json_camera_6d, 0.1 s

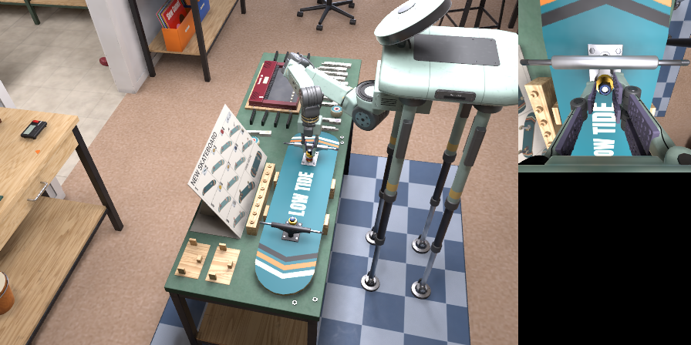R 192 -92 1752, 7 69 72, 97 13 -21, 23. Base. Camera 1346, -7 -69 -72
{"arm": {"position": [0.192, -0.092, 1.752], "rotation": [0.239, -0.713, 0.659, 0.969, 0.130, -0.211], "gripper": 0.023}, "base": [0.000, 0.000, 0.000]}

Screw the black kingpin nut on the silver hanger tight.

{"arm": {"position": [0.192, -0.092, 1.752], "rotation": [0.332, -0.697, 0.635, 0.941, 0.199, -0.274], "gripper": 0.022}, "base": [0.000, 0.000, 0.000]}
